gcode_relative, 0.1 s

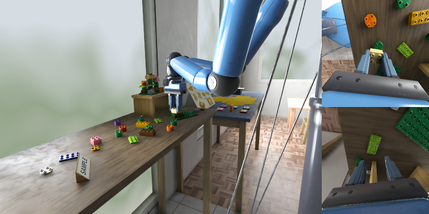R 617 -227 991, 16 8 -98, -45 89 0, 50. L 442 50 993, 0 1 -100, 100 -5 0, 30. Base. Camera -88 787 1198, 63 -75 -21, -77 -64 -4

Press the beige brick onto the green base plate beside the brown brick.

T1 G91 G1 X14.9 Y-11.8 Z-1.3 A0.3 B-0.9 C3.3 S49.7
T2 G91 G1 X7.3 Y-21.9 Z1.8 A0.0 B0.0 C-1.8 S0.2
